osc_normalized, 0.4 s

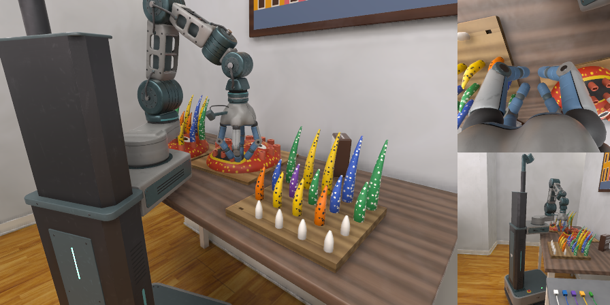R 190 -248 930, 1 1 -100, 98 18 1, 30, tips 0 -24 157, 24 0 157, 0 25 157, -25 0 157. Base. Camera -567 -506 1203, 88 34 -32, 35 -94 -3

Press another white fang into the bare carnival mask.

[-0.507, -0.336, -0.093, 0.000, -0.002, -0.026, 0.62, 0.000, 0.000, 0.000, 0.000, 0.000, 0.000, 0.000, 0.000, 0.000, 0.000, 0.000, 0.000, 0.000, 0.000, 0.000]
